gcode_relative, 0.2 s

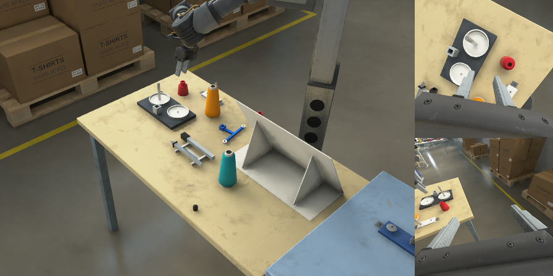R 462 -277 251, 69 58 -42, 67 -73 10, 110. L 473 188 159, 23 14 -96, -24 -95 -19, 40. Camera -158 1782 1211, 23 -73 -64, -95 -31 1

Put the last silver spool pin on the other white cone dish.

T1 G91 G1 X0.0 Y0.1 Z0.0
T2 G91 G1 X-27.5 Y-7.7 Z2.9 A-0.5 B0.7 C14.1 S40.2
